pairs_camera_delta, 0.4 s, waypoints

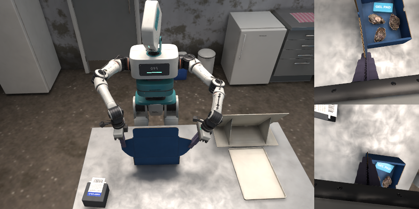R -195 237 1436, 9 75 66, -1 -66 75, 2. L 198 243 1446, -42 68 60, -1 -66 75, 2. Base. Camera 1333, -2 -75 -66

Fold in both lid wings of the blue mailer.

R: position x=+2 y=-4 z=+6 rotation rx=-0.4 ry=+4.9 rz=+3.9 grip=-2 | L: position x=-3 y=-4 z=+6 rotation rx=-0.8 ry=-4.9 rz=-4.4 grip=-2 | base forward=+0 left=+0 turn_left=+0.0
